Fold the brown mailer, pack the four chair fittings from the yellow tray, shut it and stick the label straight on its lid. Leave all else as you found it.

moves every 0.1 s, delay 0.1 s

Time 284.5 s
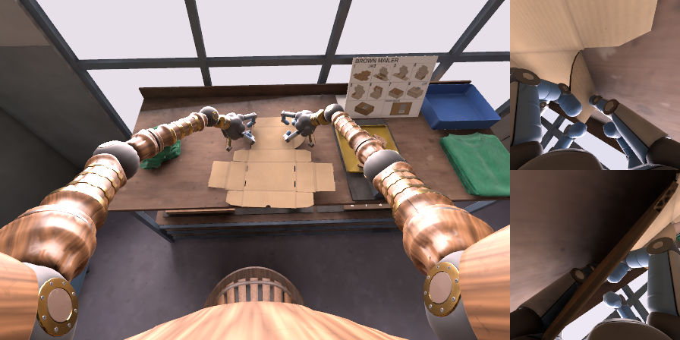C559 R542723447437571531436430532017t500498680i534501632m500534632r465501632e591631329 L493720439557575534437567460012t500497677i535495625m500466632r466500632e409625331 E498559

Rt500498501r502500500 L496527498t500503502i499506507
Rt500501500r502500500 L497525499t500501501i499508510
Rt500501499 L500523499i499510513
Rt500499500r503499500 Lt500499499i499512514
Ri500498501 Li500513515m503500503
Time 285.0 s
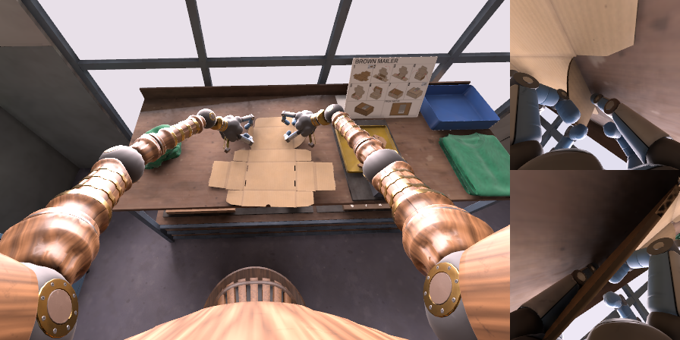C559 R543723448437571532436430532017t500498680i534501632m500534632r465501632e591631331 L491723440559574532439567458015t500501679i532492620m498466629r466500632e411627331 E498559

Rt500502499 Li501513516
R495501499499500498500 Li502514517m504498504
R495498496500501494500i500500499r503500499e515501494 Li503515518m505497505
R494494493500502490500t500503498i500500499 Li503515519m505496506
R492490493500502487500r503500498 Li504516519m506495506
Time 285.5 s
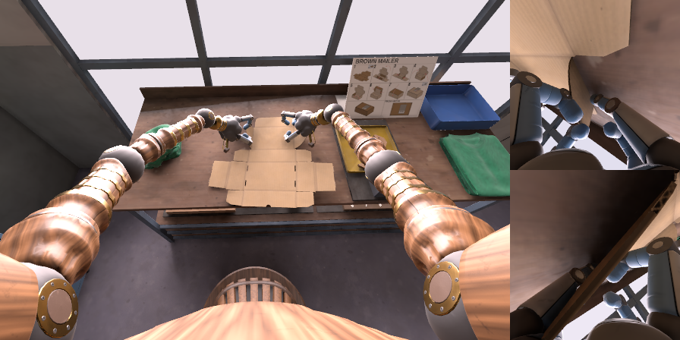C559 R543722447442575532433433532018t500496680i534500631m500534632r466500633e597631327 L491723439560574531439567458011t500500678i531495621m497469629r466500632e411627331 E498559

R488488495500501485500t500506497i500500501 Li504517518m506495506
R485487498501500484500t500504498i501499502r501500499 Li505518518m507494505
R482488499501500484500r498500500 Li506519517m507494505
R479490499501501483500t500506497i502498503 Li506520517m508493505
R477492498502502483500t500507497i502497504r498500501e493483516 Li506521517
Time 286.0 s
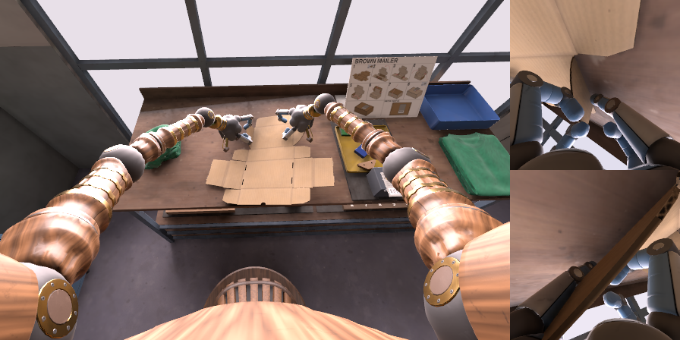C559 R541715446462587532418453532022t500492682i533502630m500534632r467500631e602624331 L491722440560574531439567457011t500500678i531496623m499470631r466500632e411626332 E498559

R474494497503502483500t500509496 Li506521516
R473497497503502484500t500512495 Lm507492505
R476502497503502488500t500516493i503496505 Li506521516m506492505
R481508496503503495500t500519491i503495506 Li504522515m506492504
R490514496503503503500t500521490 Li503522514
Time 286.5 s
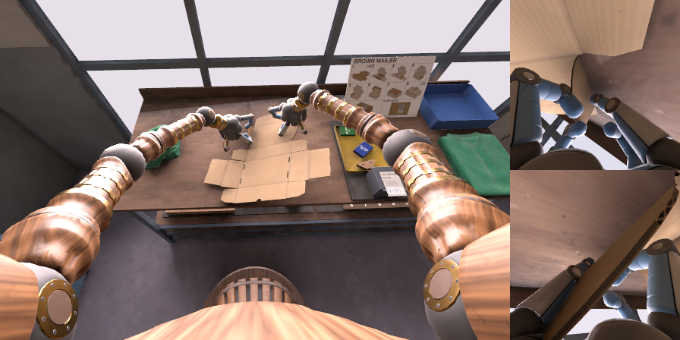C559 R537709447479593530410469531029t500485685i532502629m500534632r466500632e599617337 L491722440560575530439566456016t500500678i535499626m502465633r466500632e411626332 E498559

R499517497503503510500t500522490i504494507 Lm503496502
R508516498503503513500t500522489
R514513498503503513500t500523487i505493505 Li500507509m502501501
R524503499504503513500t500518489 Lt500508506i498498504m497504499
R524497497504502514500t500515490i503492503e511513483 Lt500511508i497488499m499504498
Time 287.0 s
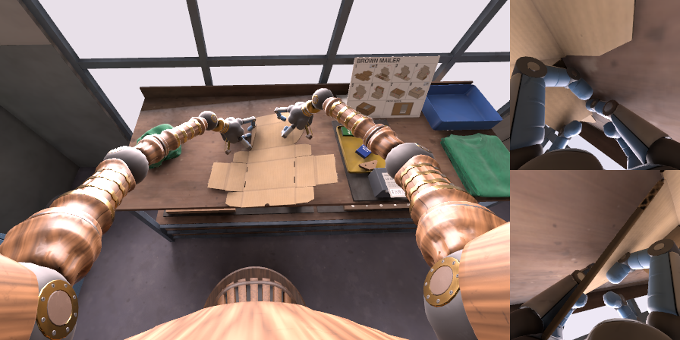C559 R543714444456585530422448535012t500503678i535502634m500534632r466501631e606627325 L493727438558575533437566459008t500488670i539519641m505460635r466500632e412628328 E498559

R523495497503503515500t500513491i502493502e506511487 Lt500512508i496483493m498502498
R518496498501503514500t500510493i501494501r499497502e500510491 Lt500517510i498486492m498503498
R509498498501501509500t500508495e496505497 Lt500519511i499493494m497503498e506500502
Rt500507495i500497500r498496503 Lt500521511i500497497m497503498
Rt500506496 Lt500523512m497502499
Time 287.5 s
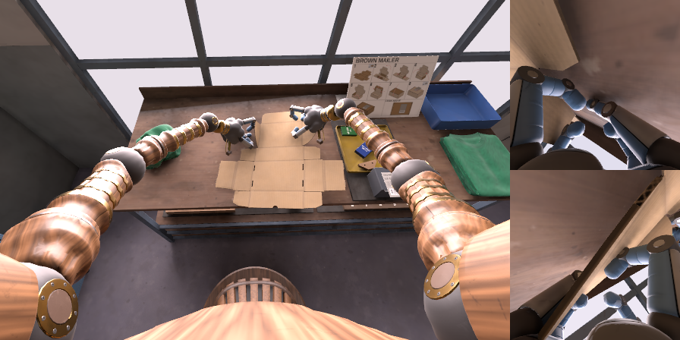C559 R551712444439572534438430536009t500506676i536497635m500534632r466502631e608631320 L492726439557574536437567461005t500490673i534501633m501465632r466500632e410627329 E498559

Rt500506496i499498499r498495503 Lt500524512i500499499
R500499499t500505497 Lt500521512
Rt500504498i498499498 Lt500523512m501500500
Rt500504498i498500498 Lt500525513m501499500
Rt500504498i498500498
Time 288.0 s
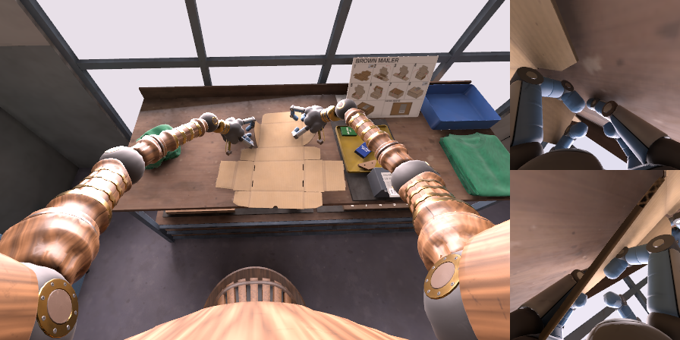C559 R551712444439572535438430535012t500503677i536496634m500534632r466500632e608631320 L492726439557574536437567461005t500491673i534500632m499467631r466500632e411627329 E498559

Rt500504498i498501497 Lt500527513m501499501
hold
Rt500504497i499502498r499497502 Lt500528513
Rt500504497i499502499 Lt500532515
Ri500502500r499497502
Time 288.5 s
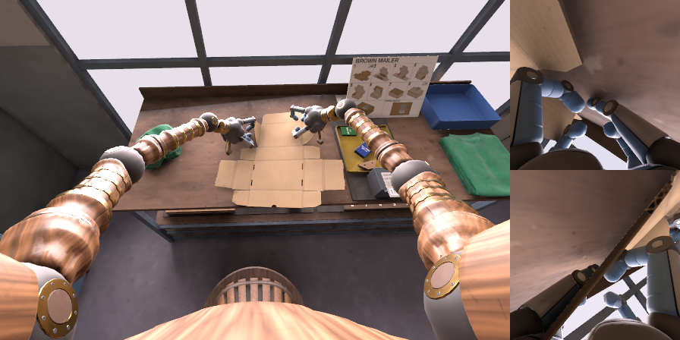C559 R551712444439572535438430535012t500502678i534498631m500534632r465499632e608631320 L492726439557574536437567461007t500492674i534500632m500466632r466500632e411627329 E498559

Lt500534515
Rt500503499i501501501 Lt500535515
Rr499499502 L497506497t500536515
Rt500503499r499499501 L489495497
Rt500503498 L478483496t500535515
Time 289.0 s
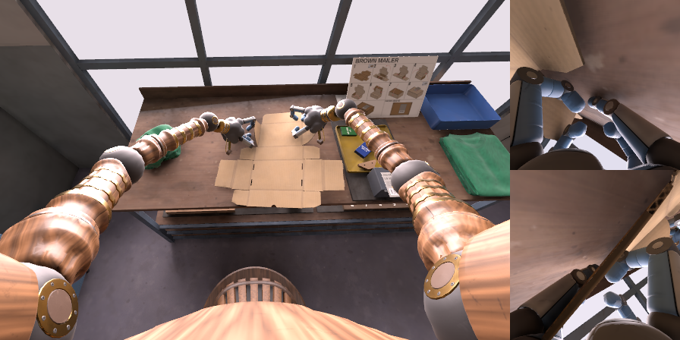C559 R551712444439572535438430535014t500501679i534500632m500534632r465499633e608631320 L492724439557574536437568461012t500497676i534500632m500466632r466500632e408626329 E498559

L467479495t500532512e471489496
R497498499r500499501 L462480496e472490494
R490499500t500502499r500500501 L460481497500500500500t500515504e475493492
R482501501500499500500 L461482497t500503501e477494491
R479501502500498500500t500501499 L460482498t500477493e480495491
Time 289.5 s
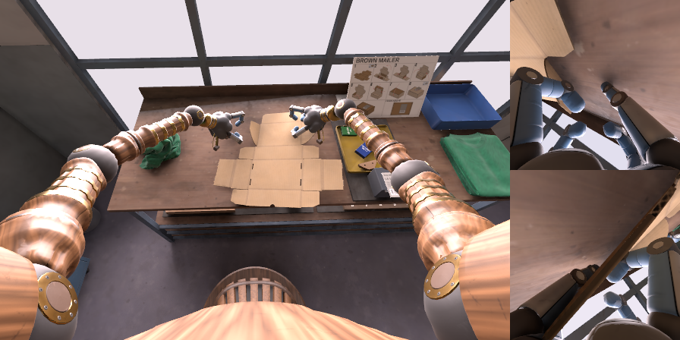C559 R549712444439572535438430535013t500501678i534500632m500534632r465499633e608631320 L477715437556574536437567460046t500532690i534500632m500466632r466500632e394622325 E498559

R478501502500498500500t500501499 L461484498t500472491e483497491
R479503502500498501500 L461486499500500499500t500477491e485498491
R479504501500498501500r500501500 L461487500501500498500t500487494e487499492
R480505501500498501500 L461487501
R480504502500498501500t500500501r500500499 L461488500
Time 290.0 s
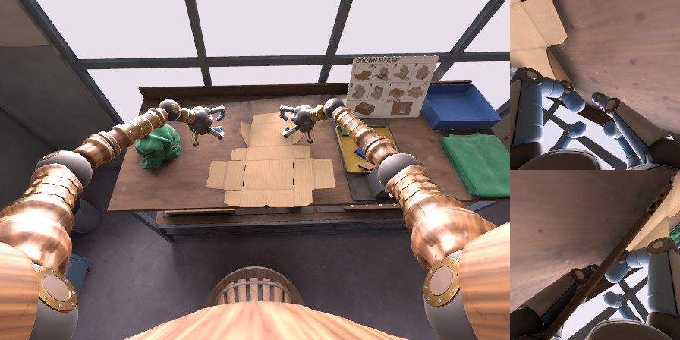C559 R537715446437571531437429532013t500502677i534500632m500534632r465500633e597631326 L454706437557573537438568461017t500502680i534500632m500466632r466500632e379619317 E498559

R480505502500498501500r500500499 L461488500500500499500
R480506502500498501500t500499501 L464488500e493498496
R481508501500498501500 L479493499501501499500e498498500
R482509501500499502500 L494497499
R483510501500499502500 L501499499500500500500
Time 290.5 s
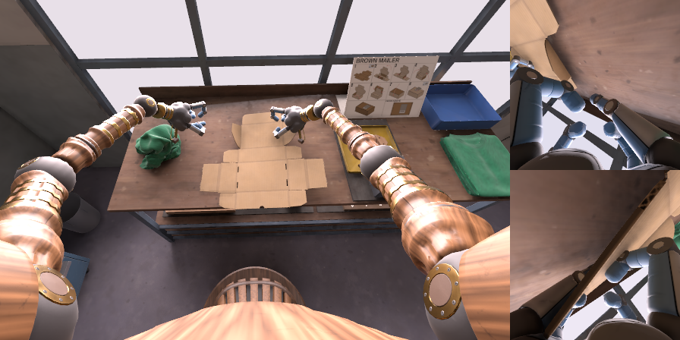C559 R526719448433569528438428530014t500500679i534500632m500534632r465500632e584629332 L437701438559572537439570462015t500500679i534500632m500466632r466500632e375618314 E498559

R484509500501499501500t500499500
R490504498501499501500
hold
hold
R501497496
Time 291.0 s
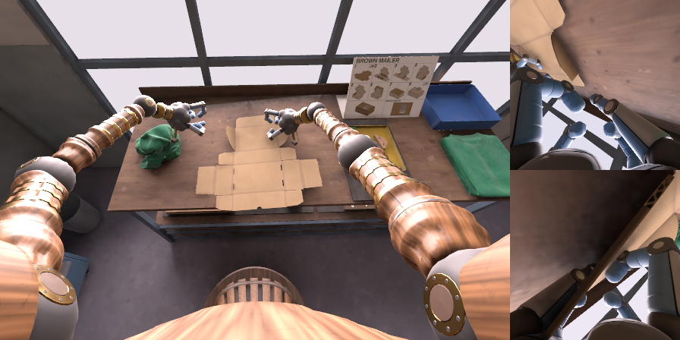C559 R520723449431567527439426528015t500499679i534500632m500534632r465500632e573626336 L438701438559572537439570462015t500500679i534500632m500466632r466500632e375618314 E498559

Rt500501499
hold
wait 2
Rt500501500
hold
hold
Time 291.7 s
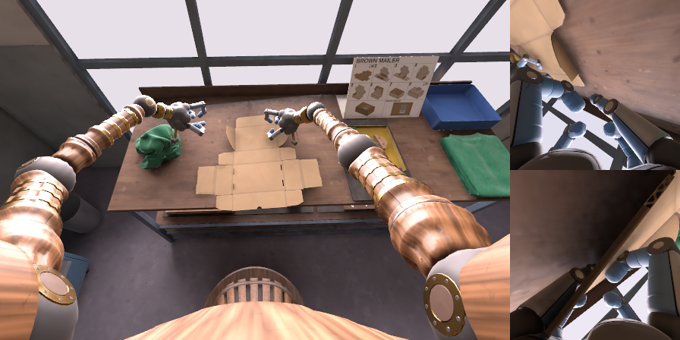C559 R520723449431567527439426528014t500501678i534500632m500534632r465500632e573626337 L438701438559572537439570462015t500500679i534500632m500466632r466500632e375618314 E498559

Rt500500501 L518497490499498502500
Rt500499501 L534495481497496504500
L540494478497496505500e495484507
L538494478497496505500e498481511
Rt500499500i500499500 L539495479497496504500e503483514
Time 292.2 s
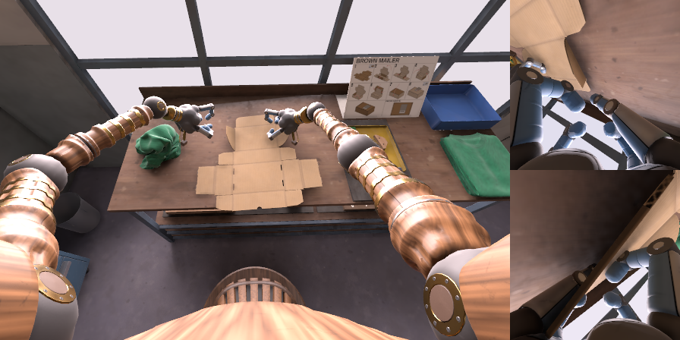C559 R520723449431567527439426528014t500500679i534501632m500534632r465500632e572625337 L451700431553576537437565456015t500500679i534500632m500466632r466500632e370611315 E498559

L540497481497497504500e508486516
L541500485497498504500e516492520
Rt500500499 L542502491497498503500e523497521
Rt500501499 L542505496497498502500e529502522
L541509500498499502500e533505522
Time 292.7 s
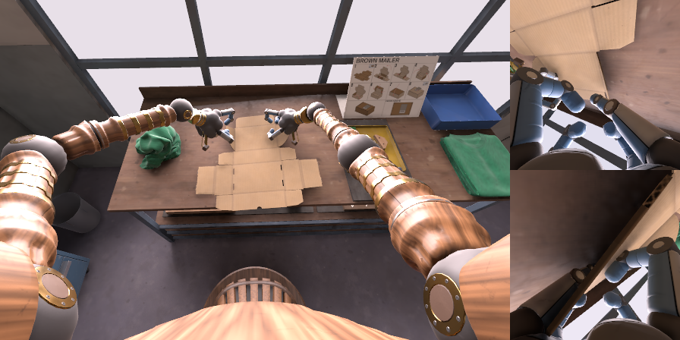C559 R520723449431567527439426528015t500499679i534500632m500534632r465500632e572625337 L472700423545582536436558449015t500500679i534500632m500466632r466500632e378607324 E498559

Rt500502499 L540514501499500502500e536508520
L536518501499499502500
L523527500
L510534499
L502527499
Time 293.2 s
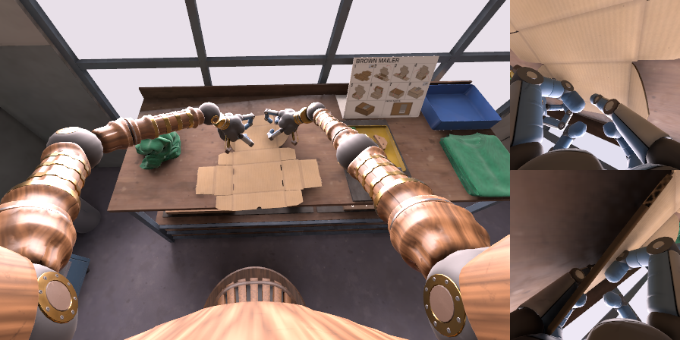C559 R520723449431567527439426528013t500501677i534500632m500534632r465500632e571625337 L489712424542584534435554447015t500500679i534500632m500466632r466500632e393614330 E498559

L499517498e511508501
Rt500500501 L499511498
L499511498
Rt500499501 L499511498
Rt500499500 L499512498
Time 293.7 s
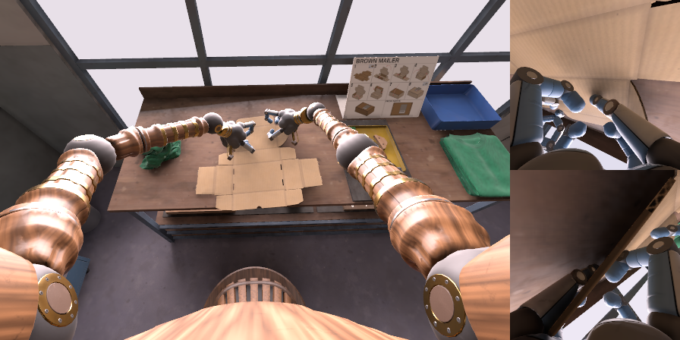C559 R520723449431567527439426528015t500500679i534500632m500534632r465500632e572625337 L490721424543584534435555447012t500497677i534500632m500466632r466500632e396617329 E498559

Rt500499500 L500509499t500507504
Rt500502499 Lt500509505
Rt500503499 L501504499t500511506
Rt500504498 Lt500512507
Rt500504498 Lt500516510
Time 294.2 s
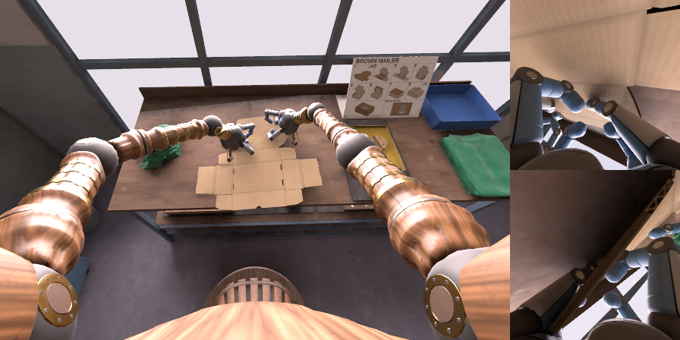C559 R520723449431567527439426528017t500498680i534500632m500534632r465500632e571625338 L489723424543583535435555447005t500490672i534500632m500466632r466500632e396619329 E498559

R504497494 Lt500518511
R511498491t500504498 L501504499t500519511
R518499490 Lt500522511
R520499490500501499500t500504498 L500506499t500523512
R520499490500501498500 L499506499t500524512
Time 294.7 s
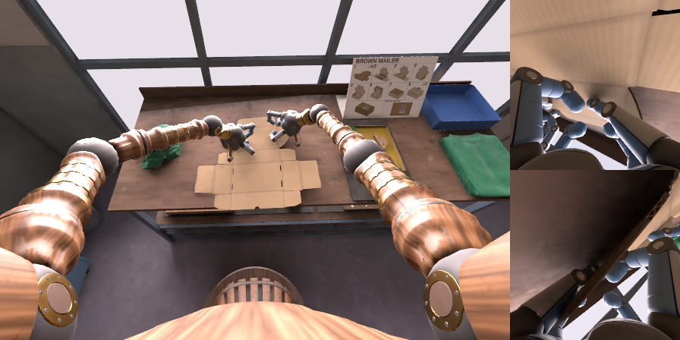C559 R525724447431567528439426528014t500500679i534500632m500534632r465500632e581630332 L489723424543583535435556448007t500492674i534500632m500466632r466500632e397619329 E498559

R520498491500501497500t500503498
R520498491499502497500 L498507499
R520498491499502497500e521502492 Lt500523511
R520498491500501497500t500502499 L497507498t500524511
R520498491500501497500 L497507498t500525511
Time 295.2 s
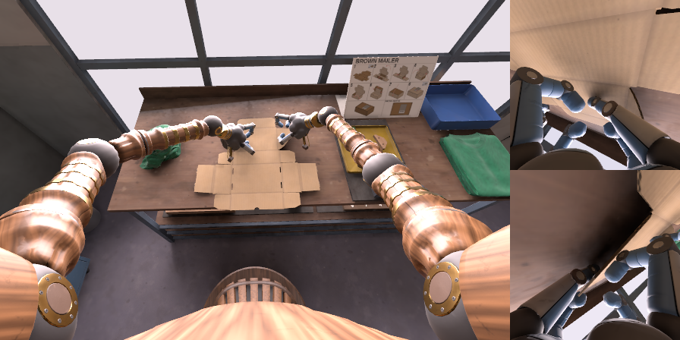C559 R536724443436571530436429531013t500501678i534500632m500534632r465500632e595633325 L490723425543583535435556448009t500494675i534500632m500466632r466500632e397619329 E498559

R514498493t500501499 Lt500526512
R506499496500501500500
R500499498t500501499
Lt500526511
hold
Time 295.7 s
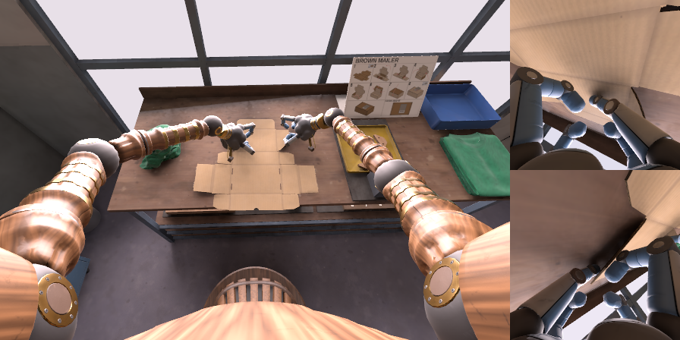C559 R541724441437572531436430532014t500501678i534500632m500534632r465500632e598635322 L489723425543583535435556448013t500498677i534500632m500466632r466500632e397619329 E498559

hold
hold
R497499499t500501500 Lt500525511
Rt500500501
Lt500524511
Rt500499500
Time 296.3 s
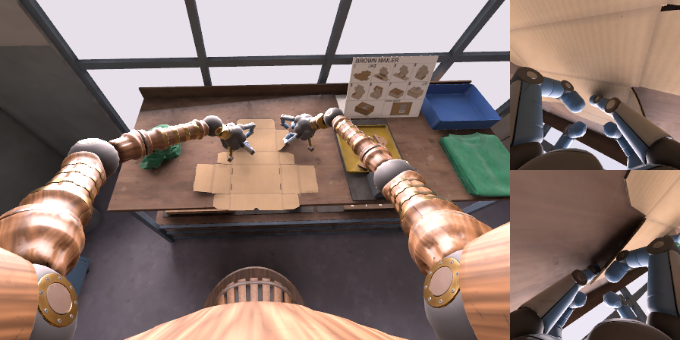C559 R541724441437572531436430532013t500501679i534500632m500534632r465500632e598634323 L489723425543583535435556448013t500498677i534500632m500466632r466500632e397619329 E498559

hold
R499499498500500499500t500502498 Lt500526511
R503498494500502497500t500499500 L496510497
R507497489500504495500 L495512496
R507494488500505493500 L496511497
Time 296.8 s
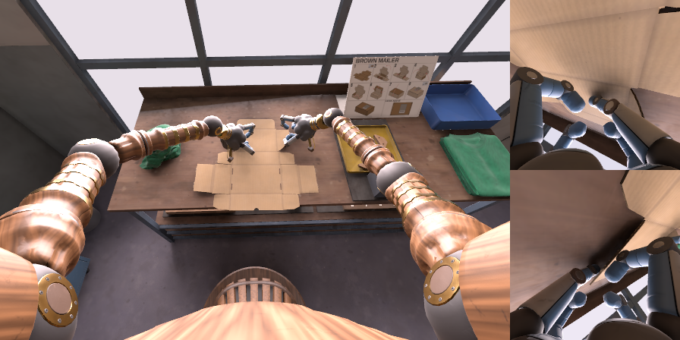C559 R542723439441574532434433534014t500500678i534500632m500534632r465500632e603636319 L489724425544583535436556448010t500495675i534500632m500466632r466500632e397620329 E498559

R504491490500504491500 Lt500530513
R498488494500502488500t500501500e515487503
R493486498500501485500
R490485500500500484500
R488485500500499485500t500503498
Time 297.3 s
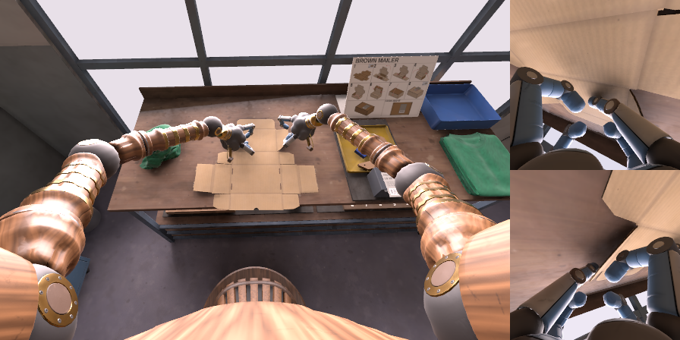C559 R542718437462586535421450536018t500497680i534500632m500534632r465500632e610630320 L489724425543583535436556448010t500495675i534500632m500466632r466500632e397620329 E498559

R487486499500500485500t500504498 Lt500531514
R486488499499500484500t500505498 Lt500532514
R485489500499500484500t500505497
R486491500500500486500t500505497e481483523 Lt500534514
R497495500500500497500t500505497
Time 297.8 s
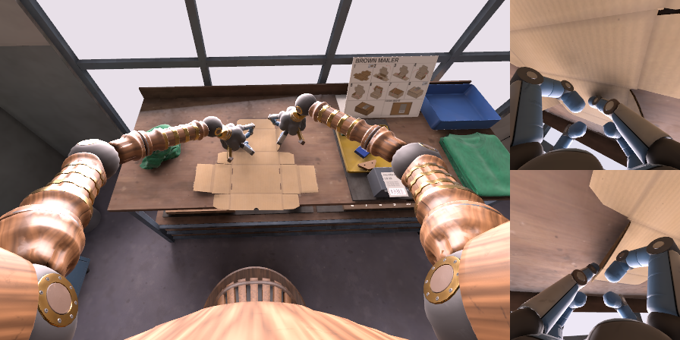C559 R536712437487593535411474537015t500499679i534500632m500534632r465500632e605621330 L489724425543583535436556448010t500495675i534500632m500466632r466500632e397620329 E498559

R509499500500500508500 Lt500533514
R517503499500500514500 L497510497t500531514
R519503499500499515500
R520504499500499515500 Lt500532514
R519503500500500514500 Lt500534514
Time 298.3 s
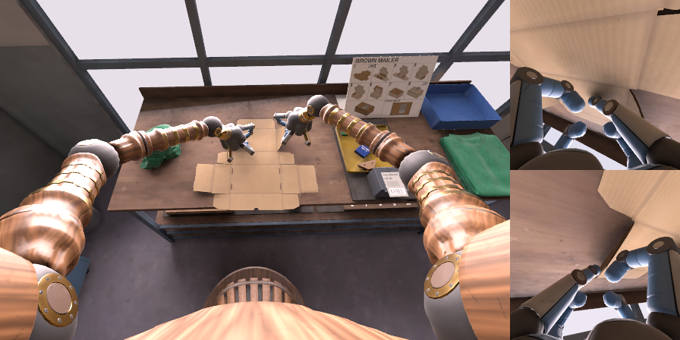C559 R543713437467588535418455536012t500502678i534500632m500534632r465500632e612627321 L489724425543583535436556448010t500495676i534500632m500466632r466500632e396620329 E498559

R511502499500500509500t500501500 Lt500535514
Rt500498501
Lt500536514
Lt500533514
Rt500499501 Lt500531514
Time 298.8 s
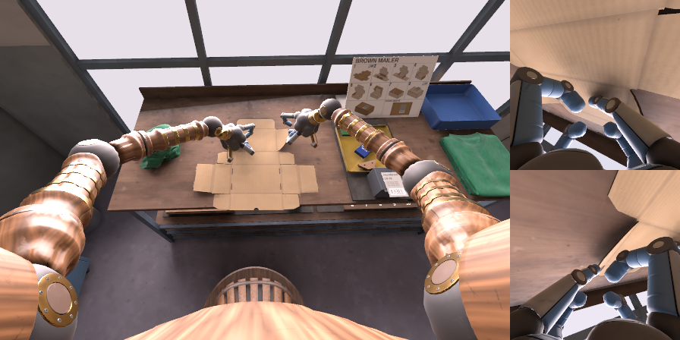C559 R546714437460585535422449536014t500501678i534500632m500534632r465500632e614629318 L489724425543583535436556448011t500496675i534500632m500466632r466500632e397620329 E498559

Lt500530514
R499500500 Lt500529513
Lt500531514
Lt500532514
Lt500531514
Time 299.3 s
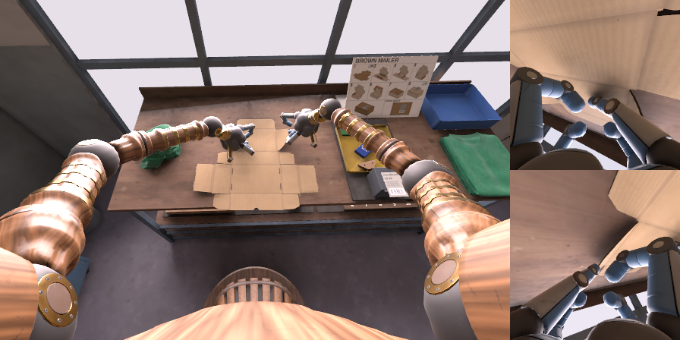C559 R546714437460585535422449536014t500500679i534500632m500534632r465500632e614629319 L489724425543583535436556448010t500495675i534500632m500466632r466500632e397620329 E498559

Rt500499500 Lt500532514
Lt500533514
R501499499500501501500 L499500498499502502500t500534514
R503498499500501503500 L502482498499504502500e500486509
R505498498500501504500 L504467498499505501500e495479510
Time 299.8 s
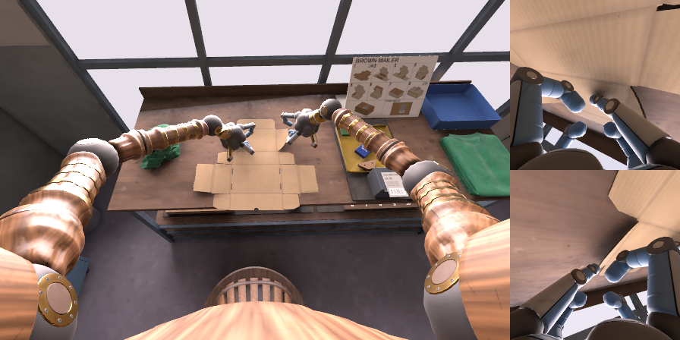C559 R547714436459584535424447537015t500499679i534500632m500534632r465500632e614629317 L490720425544583534434555450025t500510683i534500632m500466632r466500632e396617330 E498559

R505497497500501504500t500501500 L504459498499505501500t500523507e493477509
R504496497501501504500 L497458499500503500500t500497500e488479505
R505497497501502504500 L483464500500501499500t500480494e482484499
R505498497500502504500 L470475502501501498500t500477492e478492491
R505498497500501504500t500499500 L461487504502501497500t500480491e477500485
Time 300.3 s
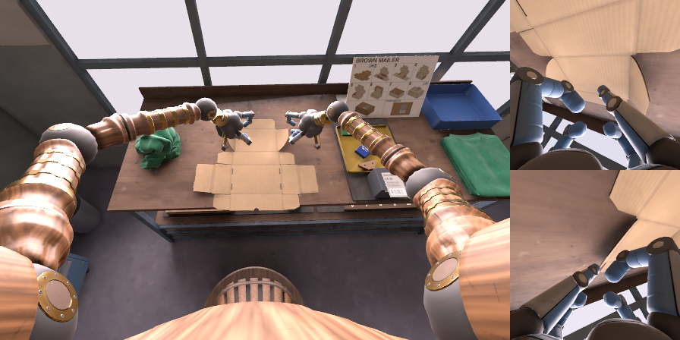C559 R550713435453580537429441539014t500500679i534500632m500534632r465500632e616632313 L484702425545583533432556453026t500511684i534500632m500466632r466500632e385607329 E498559

R505498498500501504500 L456495505502500496500t500490495e478505483
R505498498500502504500t500499500 L455498504502500496500t500494497e480508482
R505498497501501504500 L456498504502500496500t500498499e483509482
R505497497501501505500t500501500 L457499504502500497500
R505498497500502505500 L459507506502500497500
